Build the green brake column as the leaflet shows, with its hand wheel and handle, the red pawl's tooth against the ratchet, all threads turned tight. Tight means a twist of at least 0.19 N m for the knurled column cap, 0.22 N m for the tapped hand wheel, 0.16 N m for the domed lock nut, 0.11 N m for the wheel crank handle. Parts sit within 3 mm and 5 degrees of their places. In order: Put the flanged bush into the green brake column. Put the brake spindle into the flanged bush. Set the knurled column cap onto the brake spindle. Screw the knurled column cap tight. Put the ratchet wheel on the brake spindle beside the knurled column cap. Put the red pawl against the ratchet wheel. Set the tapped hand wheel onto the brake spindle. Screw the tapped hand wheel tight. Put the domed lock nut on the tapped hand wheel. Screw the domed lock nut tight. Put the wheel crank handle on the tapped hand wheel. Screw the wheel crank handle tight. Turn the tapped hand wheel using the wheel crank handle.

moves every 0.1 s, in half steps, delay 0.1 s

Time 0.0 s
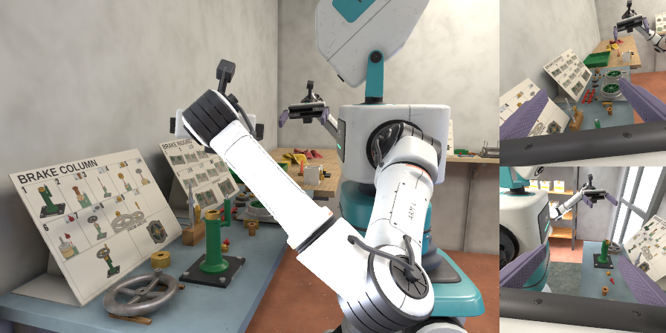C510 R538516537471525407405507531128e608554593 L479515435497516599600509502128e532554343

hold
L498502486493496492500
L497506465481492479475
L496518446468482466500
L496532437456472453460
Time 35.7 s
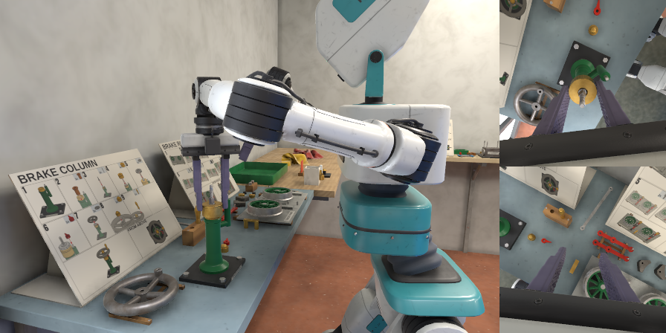C510 R489542521458591498496500600060e543509587 L472560446500600500599500514047e497503376

L498500499500616500500
L498500499500616500500
L498500499500616500500
L498500499500616500500e497508501
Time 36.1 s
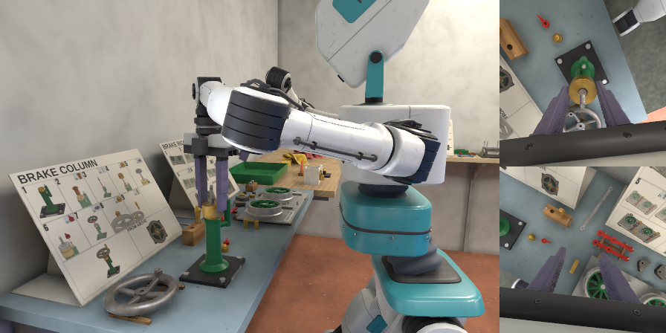C510 R489542521458591498496500600060e543509587 L472560446500600500573500432047e496506376

L498500499500616500500
L498500499500608500510
L498500499500568500507
hold
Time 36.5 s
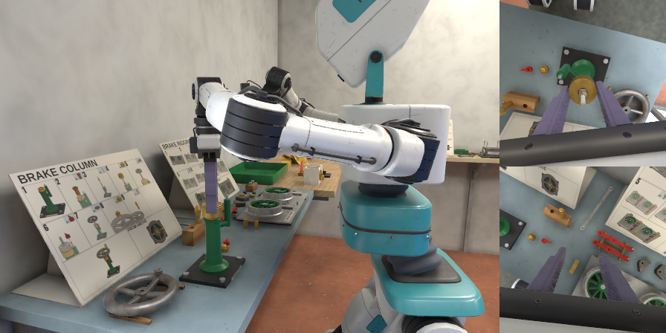C510 R489542521458591498496500600060e543509587 L472560446500600500496500400047e495509376

hold
L500500500500500500500
hold
L501498503500492500500
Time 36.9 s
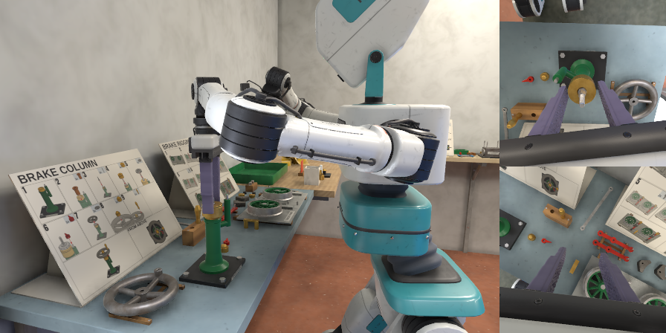C510 R489542521458591498496500600060e543509587 L472560446500600500486500401054e495509376

L499484502500450500500
L500472500500406500500e505472503
L500478500500388500500
L500492500500384500500
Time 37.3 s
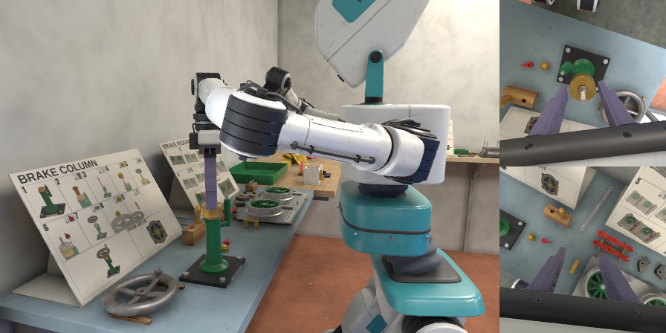C510 R489542521458591498496500600060e543509587 L472557446500600500522500403054e496506377

L500500500500382500500
L500500500500384500500
L500500500500384500500e506482496
L500500500500384500500
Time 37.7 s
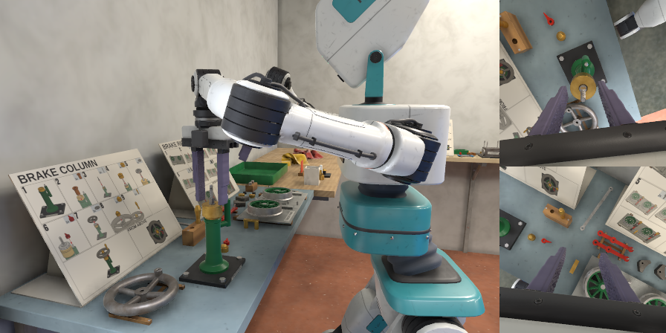C510 R489542521458591498496500600060e543509587 L472556446500600500590500456054e497503377

L500500500500384500500
L500500500500384500500
L500500500500382500500e508482497
L501500498500382500500
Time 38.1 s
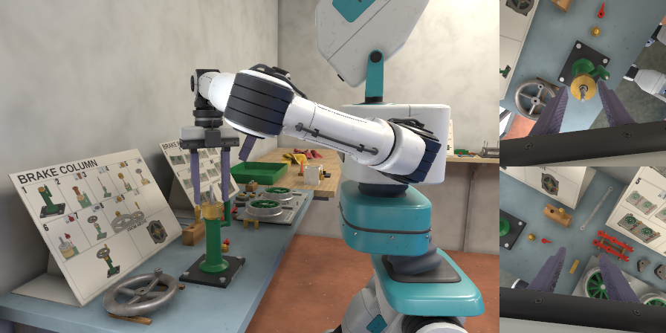C510 R489542521458591498496500600060e543509587 L472556446500600500591500542054e498500377

L500500500499384502500
L500500500499384502500
L500500500500384500500e509478500
L500500500500384500500
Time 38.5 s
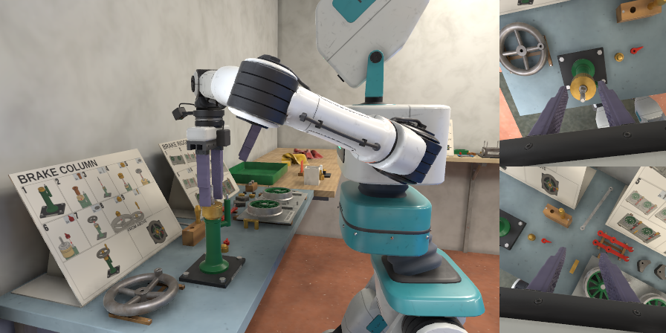C510 R489542521458591498496500600060e543509587 L472556446500600500523500597054e499496376

L500500500500384500500
L500500500500384500500
L500500500500384500500
L500502500500384500500
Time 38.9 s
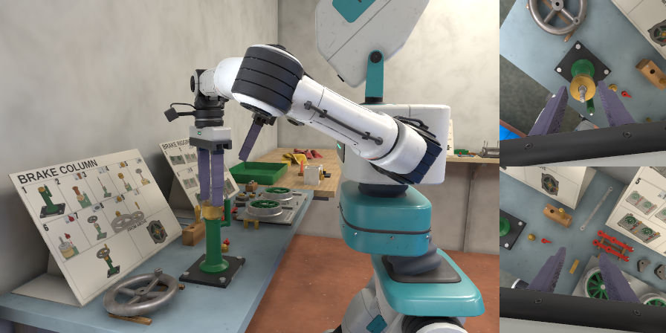C510 R489542521458591498496500600060e543509587 L472556446500600500439500579054e501492377

L500516500500384500500e509480504
L502528501500390500486
L500520500500428500500
L500506500500470500500
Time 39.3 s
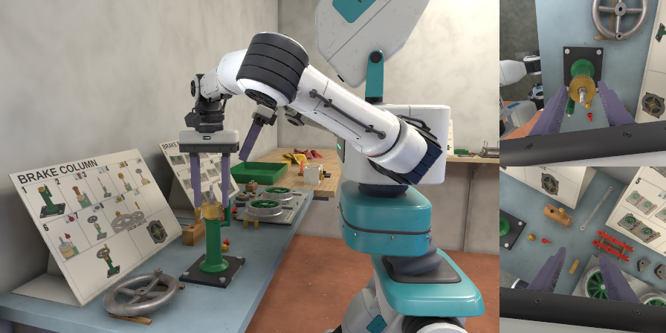C510 R489542521458591498496500600060e543509587 L472559446500600500400500504054e503488377

L500500500500490500500
hold
hold
hold
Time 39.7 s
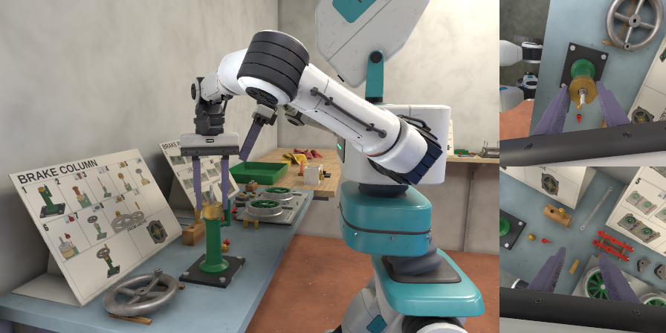C510 R489542521458591498496500600060e543509587 L472560446500600500401500490047e503488377

L498500499500500500490
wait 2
L498500499500548500500
L498500499500596500500
L498500499500610500500
L498500499500610500500
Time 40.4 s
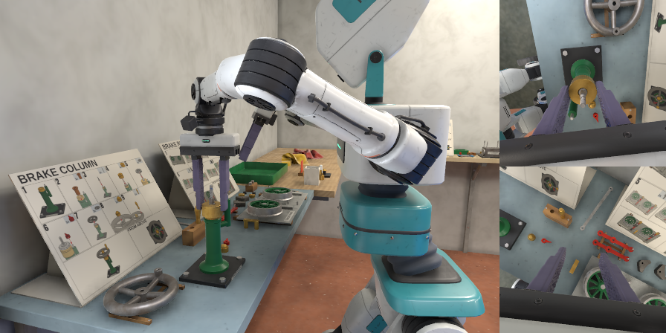C510 R489542521458591498496500600060e543509587 L472560446500600500406500535047e502490377

L498500499500610500500
L498500499500610500500e495512497
L498500499500612500500
L498500499500612500500
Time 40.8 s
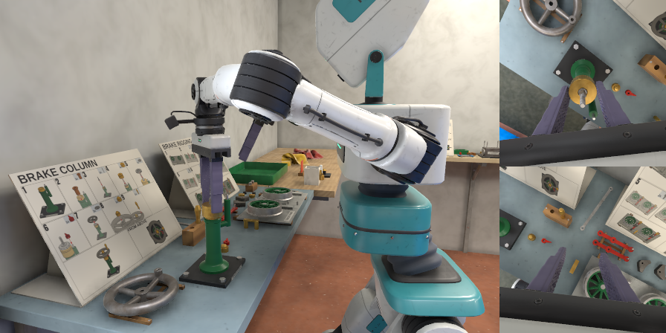C510 R489542521458591498496500600060e543509587 L472560446500600500464500593047e500494376

L498500499500610500500
L498500499500610500500
L498500499500612500500e496512498
L498500499500612500500
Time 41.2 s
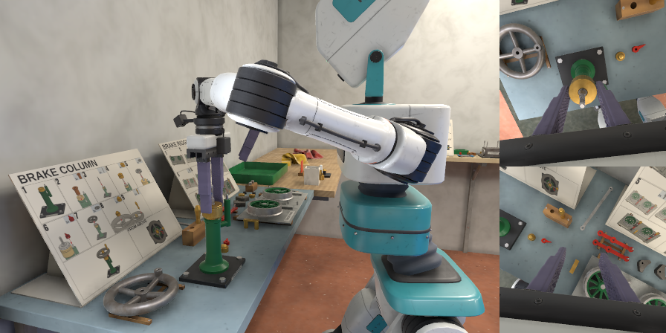C510 R489542521458591498496500600060e543509587 L472560446500600500547500588047e498498376

L498500499500610500500
L498500499500610500500
L498500499500610500500
L498500499500610500500e498510499
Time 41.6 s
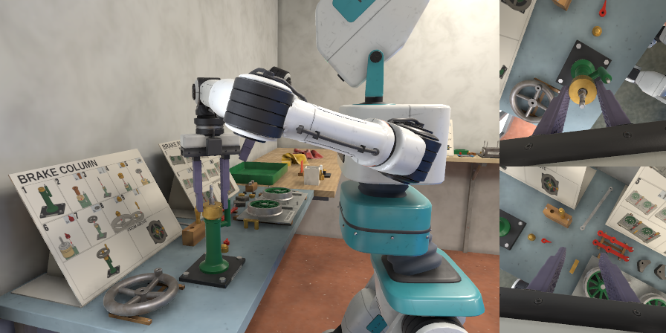C510 R489542521458591498496500600060e543509587 L472561446500600500597500523047e497501376

L498500499500612500500
L498500499500612500500
L498500499500610500500
L498500499500610500500e497508501
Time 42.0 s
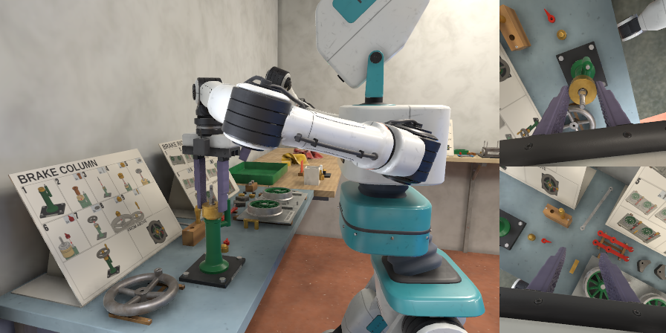C510 R489542521458591498496500600060e543509587 L472561446500600500582500442047e497504376

L498500499500612500500
L498500499500612500500
L498500499500610500500
L498500499500602500510
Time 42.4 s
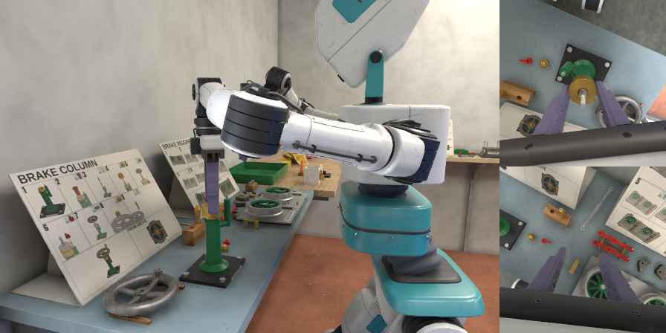C510 R489542521458591498496500600060e543509587 L472561446500600500510500401047e496507376

L498500499500564500507e499500502
L498500499500522500500
hold
L500498500500492500500
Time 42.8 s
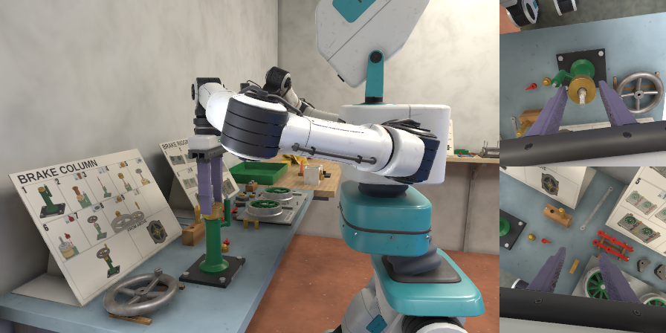C510 R489542521458591498496500600060e543509587 L472561446500600500472500404054e496508376

L502484501500452500500
L502472501500412500500
L500478500500394500500
L500492500500390500500e504482500
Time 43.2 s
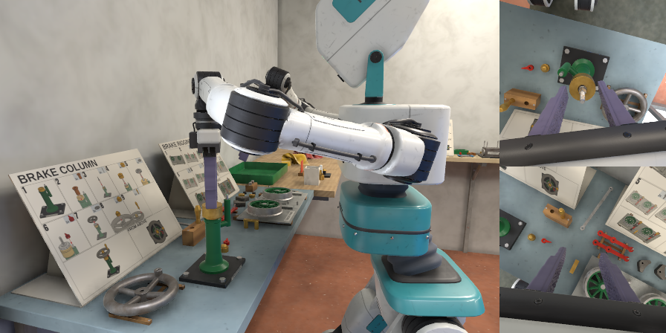C510 R489542521458591498496500600060e543509587 L472557446500600500517500401054e496506376

L499500502500390500500e504482502
L500500500500390500500
L500500500500390500500
L500500500500390500500
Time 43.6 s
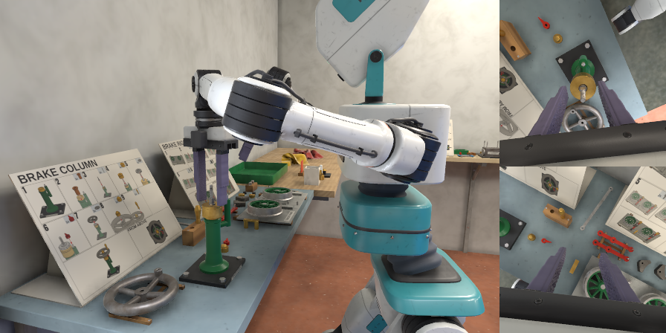C510 R489542521458591498496500600060e543509587 L472556446500600500585500447054e497502376

L500500500500390500500e507482499
L500500500500390500500
L500500500502390501500
L500500500502390501500
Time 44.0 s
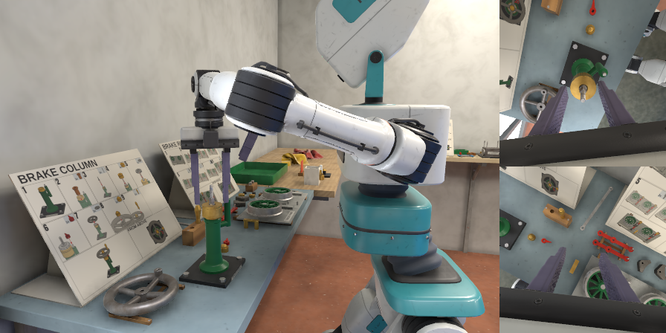C510 R489542521458591498496500600060e543509587 L472556446500600500596500528054e498499376

L500500500500390500500e507482499
L500500500500390500500
L500500500500390500500
L500500500500390500500
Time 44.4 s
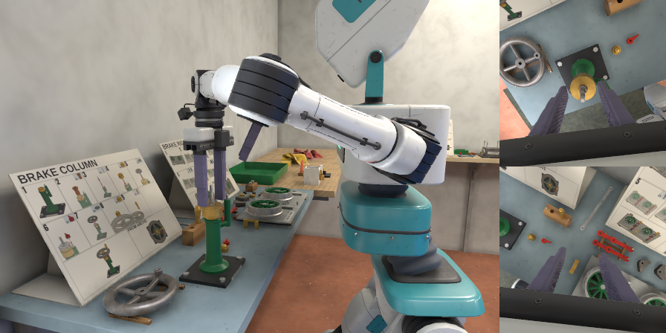C510 R489542521458591498496500600060e543509587 L472557446500600500543500590054e499496376

L500498500500390500500e508478502
L500500500500390500500
L500500500500390500500
L500500500500390500500
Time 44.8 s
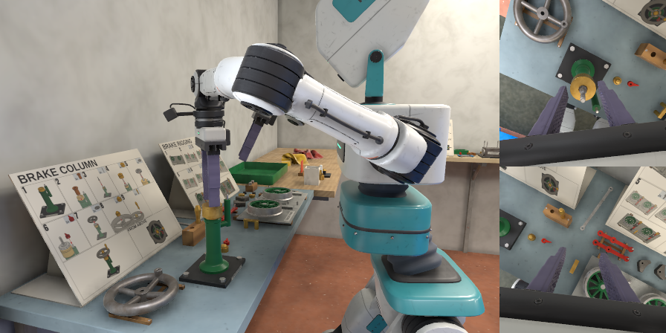C510 R489542521458591498496500600060e543509587 L472557446500600500461500592054e501492376

L500500500500390500500
L502502501500390500500e511476505
L502516501500390500500
L500528500500396500486
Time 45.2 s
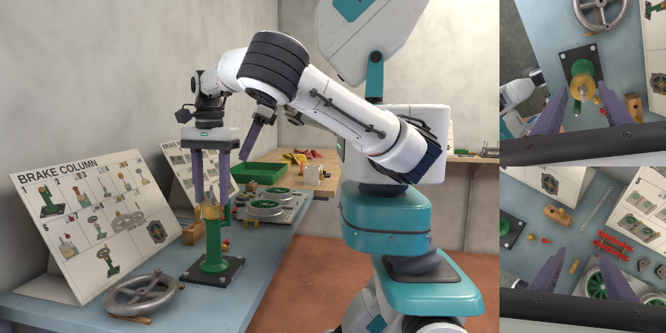C510 R489542521458591498496500600060e543509587 L472557446500600500405500531054e503488377

L498522499500432500500
L500506500500470500500
hold
L498500499500498500500
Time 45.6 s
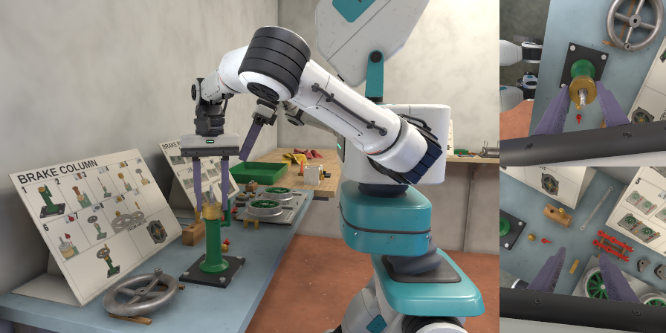C510 R489542521458591498496500600060e543509587 L472561446500600500401500489047e503486378

hold
hold
L498500499500500500490
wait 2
L497500501500546500500
L497500501500594500500
L498500499500610500500
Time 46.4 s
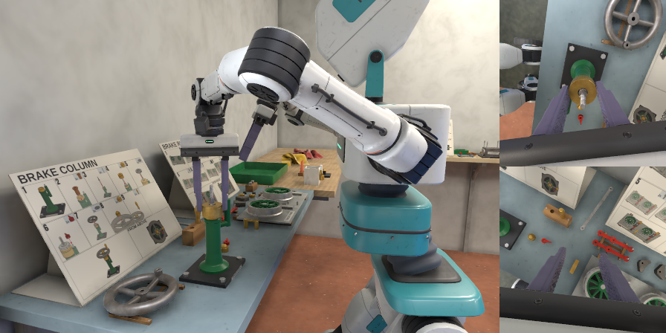C510 R489542521458591498496500600060e543509587 L472561446500600500400500502047e503487378

L498500499500610500500e495514497
L500500500500610500500
L500500500500612500500
L500500500500612500500
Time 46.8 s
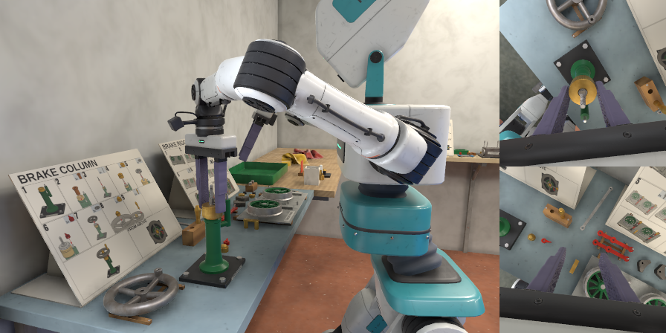C510 R489542521458591498496500600060e543509587 L472561446500600500435500576047e501491377

L500500500500610500500
L498500499500610500500
L498500499500610500500e496510498
L498500499500608500500
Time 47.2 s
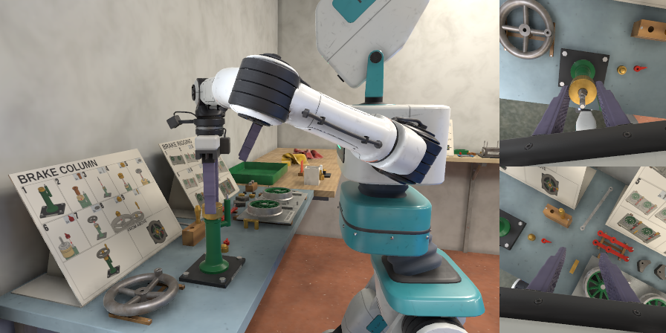C510 R489542521458591498496500600060e543509587 L472561446500600500514500599047e499496376

L498500499500608500500
L498500499500610500500
L498500499500610500500
L498500499500610500500
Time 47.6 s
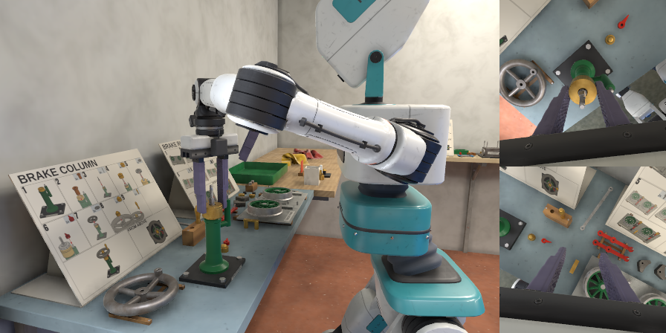C510 R489542521458591498496500600060e543509587 L472561446500600500583500556047e498499376

L498500499500610500500e497508501
L498500499500610500500
L498500499500610500500
L498500499500610500500
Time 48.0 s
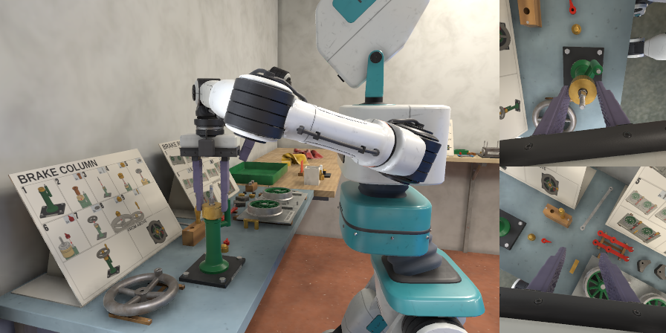C510 R489542521458591498496500600060e543509587 L472561446500600500597500476047e497502376

L498500499500608500500
L498500499500600500500e497506501
L498500499500588500500
L498500499500572500500
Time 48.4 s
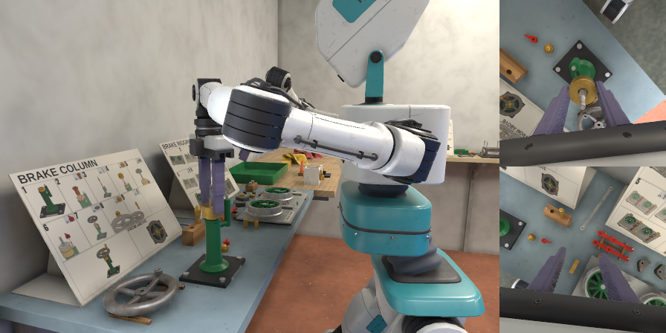C510 R489542521458591498496500600060e543509587 L472561446500600500550500413047e496505376

L498500499500556500500
L500500500500534500500
hold
hold
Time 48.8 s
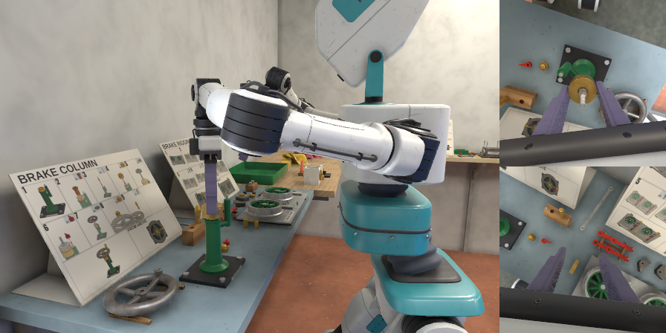C510 R489542521458591498496500600060e543509587 L472561446500600500512500401048e496506376

hold
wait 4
R499498524499500502500 L503500499500504500510
R495500554501502503500 L503500499500504500507
R494504582500502504500
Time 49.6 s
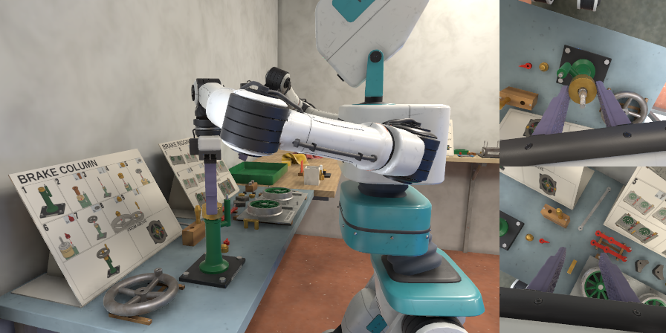C510 R488542525457590498497500600060e545509588 L472561446500600501511501401048e496506376

R492506601501502507500
R493512613501504507500
R492516614501504507500 L500496500
R490518618502504510500 L499476502
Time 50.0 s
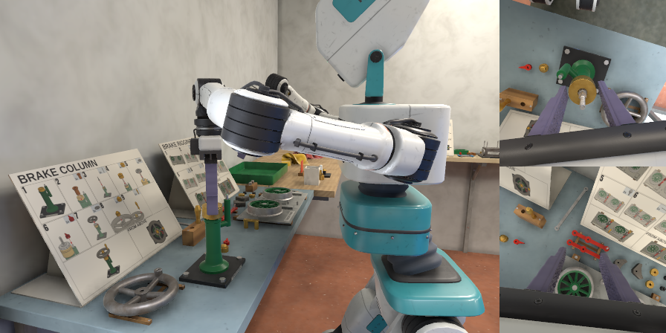C510 R487544547453588499499500600060e561515598 L472561446500600500510500400055e496506375

R491520616503506513497 L499452502
R493522617503506513497 L500428500e507460513
R492524614502506510500 L500414496499496502500e517438511
R491524616501506512497 L501424480498486504500e522444496
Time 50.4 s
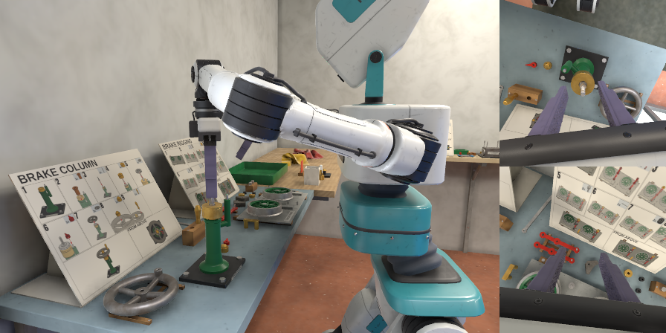C510 R485549573446584502502499600057e582521602 L472549446500600501510501401055e497501377

R492524614501506512500 L501446458498472508503e530460472
R492526614503506513500 L501474427498452513500e540478442
R490528614503506513500 L504494403500438518505e549496420
R490528614500506513500 L503506396501430521500
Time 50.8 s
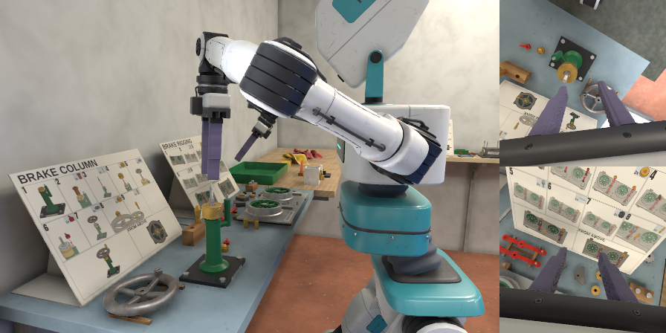C510 R483555599439579505507499600057e595522602 L473539434492600498537501407055e504492371

R491530612500506513500 L501510400504426522500
R489532611501506512500 L500512406507426521500
R489532611501504512500 L502514407509426522500
R487534610501504512500 L504512403512428524500
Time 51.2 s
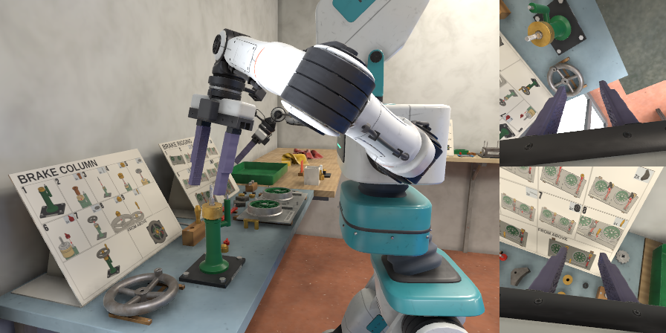C510 R481562624433573507510499599057e599521601 L473541412477597494580516442060e516497352

R487538610500506509500 L503510401514430525500
R483540605500504509500 L504506399515436523500
R481542600501504507500 L505502402516444522500
R479542577502504505500 L503498423511462514500
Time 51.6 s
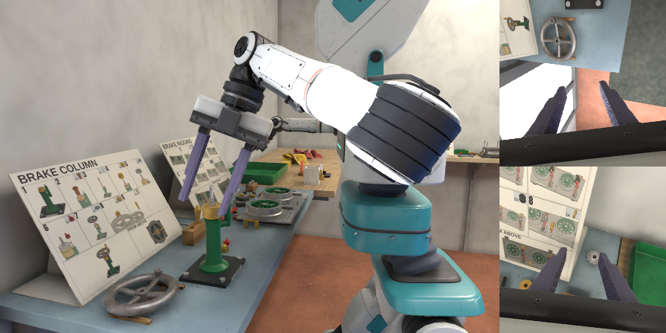C510 R478570649428569509513500599057e592523602 L474543390463592490593536490060e532508338

R475540550500502504500e445512499 L503496450505478507500
R469540527 L501496476
R463532511 L499498493500498500500
R465528503
